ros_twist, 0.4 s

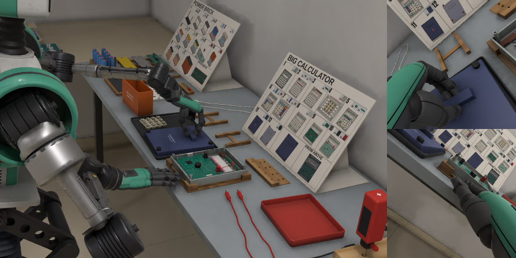R 374 -9 757, 40 6 -91, 91 8 41, 29, tips 55 104 74, 27 144 97, 5 153 103, -18 145 97, -40 123 85. L 585 183 837, 0 0 -100, -100 4 0, 11, tips 14 -37 125, 23 -63 125, 7 -64 125, -10 -43 56, -22 -42 51. Base. Camera -77 -1232 1618, 39 81 -44, 91 -41 5

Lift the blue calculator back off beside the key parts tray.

right_twist: {linear: {x: 0.000, y: 0.000, z: 0.000}, angular: {x: 0.00, y: 0.00, z: 0.00}}
right_gripper: {position: 0.033}
right_thumb: {thumb_x: 0.000, thumb_y: 0.000, thumb_z: 0.000}
right_index: {index_x: 0.000, index_y: 0.000, index_z: 0.000}
right_middle: {middle_x: -0.002, middle_y: 0.002, middle_z: -0.009}
right_ring: {ring_x: 0.000, ring_y: 0.000, ring_z: 0.000}
right_little: {little_x: 0.000, little_y: 0.000, little_z: 0.000}
left_twist: {linear: {x: 0.009, y: 0.003, z: -0.011}, angular: {x: 0.00, y: 0.01, z: 0.00}}
left_gripper: {position: 0.016}
left_thumb: {thumb_x: -0.009, thumb_y: 0.060, thumb_z: 0.021}
left_index: {index_x: 0.004, index_y: -0.034, index_z: 0.009}
left_middle: {middle_x: 0.000, middle_y: -0.027, middle_z: 0.007}
left_ring: {ring_x: 0.000, ring_y: 0.000, ring_z: 0.000}
left_little: {little_x: 0.000, little_y: 0.000, little_z: 0.000}
cmd_vel: {linear: {x: 0.000, y: 0.000}, angular: {z: 0.000}}
